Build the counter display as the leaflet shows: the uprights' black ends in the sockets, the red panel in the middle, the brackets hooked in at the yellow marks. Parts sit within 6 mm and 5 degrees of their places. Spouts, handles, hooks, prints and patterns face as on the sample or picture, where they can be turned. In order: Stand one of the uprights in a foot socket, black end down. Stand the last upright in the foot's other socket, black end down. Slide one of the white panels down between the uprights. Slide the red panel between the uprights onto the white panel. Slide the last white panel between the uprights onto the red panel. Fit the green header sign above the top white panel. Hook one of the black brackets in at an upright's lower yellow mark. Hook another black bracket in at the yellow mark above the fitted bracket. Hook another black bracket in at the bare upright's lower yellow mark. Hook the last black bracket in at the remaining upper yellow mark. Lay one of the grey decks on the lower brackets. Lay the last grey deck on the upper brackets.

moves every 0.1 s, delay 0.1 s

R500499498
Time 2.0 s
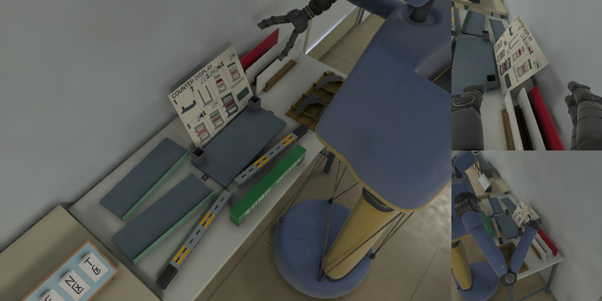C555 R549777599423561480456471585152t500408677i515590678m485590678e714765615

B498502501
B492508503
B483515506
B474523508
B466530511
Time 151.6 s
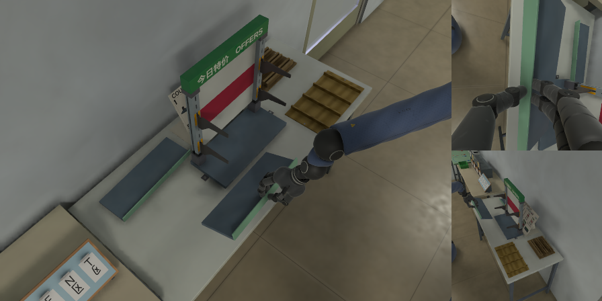C555 R537793416460590516430459558002t500489675i515514680m485514679e670680427

R516492551503500501500e524500494
R512493552503501500500e516501496
R507493553504501500500e508501498
R503495553504501500500e501503500
R499496553504502501500e496502501
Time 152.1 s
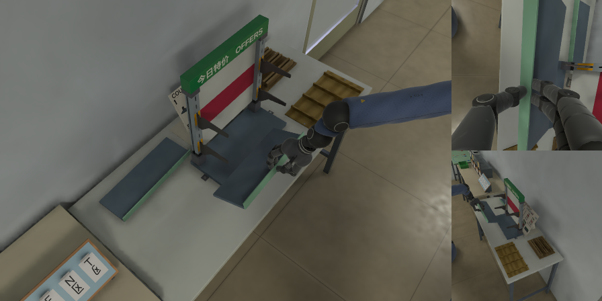C555 R545791443462591518429459557002t500489675i515514680m485514679e680678424

R496496553504502501500e491501502
R492496552505502500500e483502504
R488495552505502500500e479504505
R484496551505503501500t500519492i500479490m500476488e473505506
R484498549505504501500e474506505
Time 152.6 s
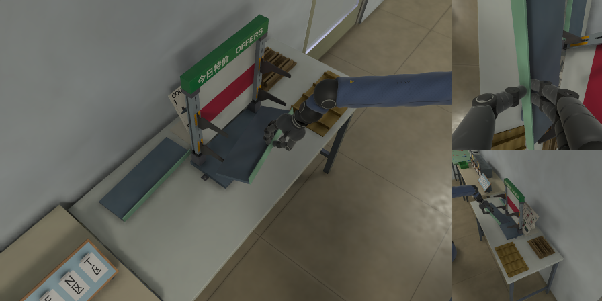C555 R542791472465591522429459557002t500489675i515511678m485516679e672677426

R484497540505503501500e473507505
R486498526e478508504
R490498513e484507503
R495497503
R499496499
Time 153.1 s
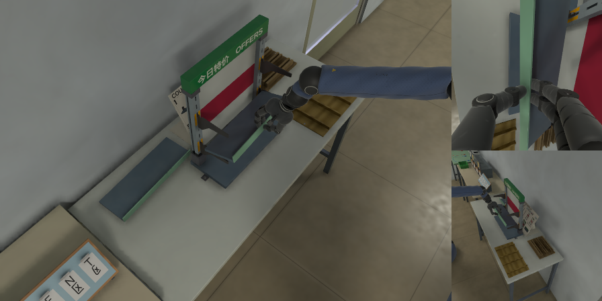C555 R535793491466590526431457558002t500488676i515512679m485514679e660679428

hold
R500496498503501501500
hold
hold
hold
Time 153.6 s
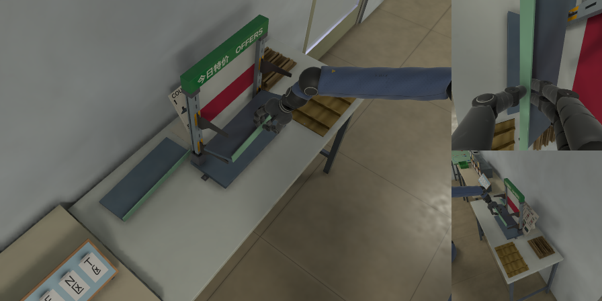C555 R535793491466590528431456557002t500488676i515512679m485514679e660679428

hold
hold
R502495498
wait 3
R500494496
R500492494503501501500
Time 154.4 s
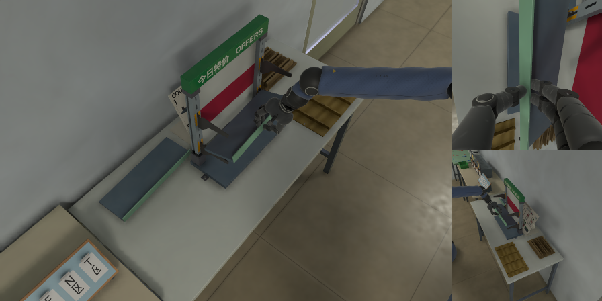C555 R535793491466590528431456557002t500488676i515512679m485514679e660679428

R499489493504501502500
R498488493505501502500
R498488495505502502500
R498489495505502503500t500518492i500479489m500477487
hold
